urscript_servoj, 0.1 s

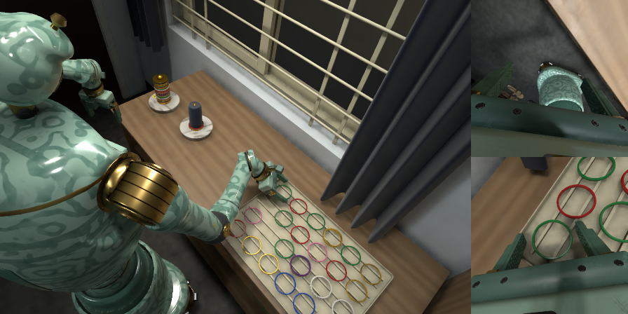R joints 24 17 -10 74 1 -95 -68, 511 -456 33, 22 -70 -68, -95 -30 0, 81. L joints 80 60 -91 115 102 -94 95, 423 279 165, 1 0 -100, 17 -98 0, 110. Torso joints 319. Base. Camera -132 -501 980, 58 23 -78, 42 -90 5
servoj([0.4129, 0.2893, -0.1743, 1.3001, 0.0157, -1.6643, -1.1937]) # right
rq_move(67) # right
servoj([1.3951, 1.0453, -1.5916, 1.9998, 1.7881, -1.6405, 1.6501]) # left
rq_move(0) # left
set_torso([0.319])
set_base([0.000, 0.000, 0.0000])

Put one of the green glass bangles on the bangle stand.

servoj([0.4161, 0.2903, -0.1818, 1.2796, 0.0101, -1.6459, -1.1885]) # right
